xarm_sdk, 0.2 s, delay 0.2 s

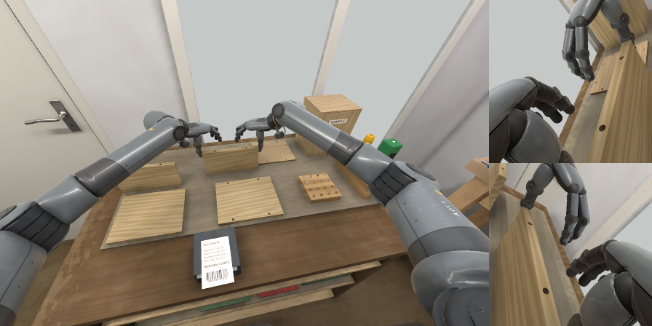R 721 -110 133, 14 21 -97, 52 82 25, 86, tips 17 -5 124, 28 97 125, 6 97 125, -17 97 121. L 720 51 136, 17 -19 -97, -64 72 -25, 84, tips 18 3 124, 28 -97 125, 6 -98 124, -17 -97 121. Base. Head -8 43. Camera 131 -11 576, 73 -10 -68, -14 -99 0
right.set_servo_cartesian([721.4, -110.2, 132.7, 165.4, 0.3, 147.4])
right.set_gripper_position(760)
right.move_thumb(16.9, -5.1, 123.6)
right.move_index(28.2, 96.9, 124.7)
right.move_middle(5.6, 97.5, 124.7)
right.move_ring(-17.1, 97.0, 121.2)
left.set_servo_cartesian([720.3, 51.4, 136.1, -165.3, 0.4, -138.3])
left.set_gripper_position(743)
left.move_thumb(17.6, 2.9, 123.9)
left.move_index(28.2, -97.4, 124.9)
left.move_middle(5.6, -97.6, 124.4)
left.move_ring(-17.1, -97.4, 120.9)
base.move(0.0, 0.0, 0.0)
head.move(-7.8, 42.9)

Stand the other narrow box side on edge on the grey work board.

right.set_servo_cartesian([721.3, -111.3, 133.1, 164.9, 0.0, 147.2])
right.set_gripper_position(594)
right.move_thumb(20.9, 6.9, 124.6)
right.move_index(28.1, 96.6, 124.6)
right.move_middle(5.6, 98.0, 124.7)
right.move_ring(-17.1, 96.8, 121.1)
left.set_servo_cartesian([720.5, 53.2, 136.7, -164.8, 0.0, -138.1])
left.set_gripper_position(599)
left.move_thumb(22.6, -6.1, 124.9)
left.move_index(28.1, -97.2, 124.4)
left.move_middle(5.6, -97.9, 124.4)
left.move_ring(-17.6, -97.4, 120.9)
